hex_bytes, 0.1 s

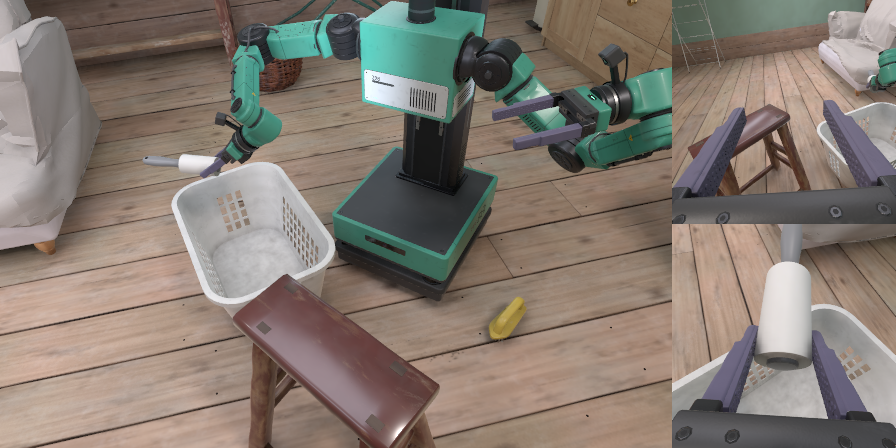R -393 719 1004, -79 60 14, 19 3 98, 51. L 254 415 640, -98 14 -11, -11 3 99, 80. Camera 1217, -5 69 72, 100 7 0

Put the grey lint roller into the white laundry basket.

72E88F89175D8018777C6800800800800800800000
